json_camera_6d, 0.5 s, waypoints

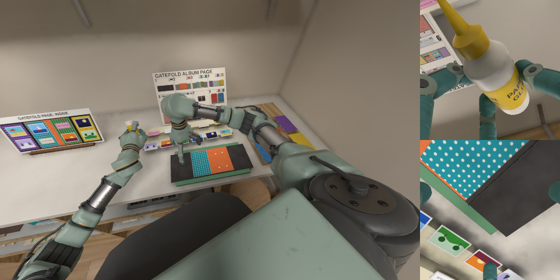R -116 40 648, 0 65 76, -88 35 -31, 126, tips 0 -71 147, 62 35 146, -61 36 146. L -347 -54 656, -28 -59 75, -93 36 -6, 34, tips 0 35 147, 19 -9 145, -15 -12 144. Base. Head -29 49. Camera 609, 0 -66 -75
{"right": {"position": [-0.116, 0.040, 0.648], "rotation": [0.470, 0.672, -0.573, -0.883, 0.355, -0.307], "gripper": 0.126, "thumb": [0.000, -0.071, 0.147], "index": [0.062, 0.035, 0.146], "middle": [-0.061, 0.036, 0.146]}, "left": {"position": [-0.347, -0.054, 0.656], "rotation": [0.237, 0.719, 0.654, -0.931, 0.360, -0.059], "gripper": 0.034, "thumb": [0.000, 0.035, 0.147], "index": [0.019, -0.009, 0.145], "middle": [-0.015, -0.012, 0.144]}, "base": [0.000, 0.000, 0.000], "head": [-0.498, 0.850]}

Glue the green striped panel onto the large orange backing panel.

{"right": {"position": [0.043, -0.048, 0.692], "rotation": [0.358, 0.711, -0.605, -0.934, 0.267, -0.238], "gripper": 0.131, "thumb": [0.000, -0.073, 0.147], "index": [0.064, 0.037, 0.146], "middle": [-0.064, 0.036, 0.146]}, "left": {"position": [-0.346, -0.054, 0.656], "rotation": [0.236, 0.719, 0.654, -0.931, 0.360, -0.060], "gripper": 0.018, "thumb": [0.000, 0.012, 0.138], "index": [0.017, 0.001, 0.142], "middle": [-0.011, 0.005, 0.139]}, "base": [0.000, 0.000, 0.000], "head": [-0.498, 0.850]}
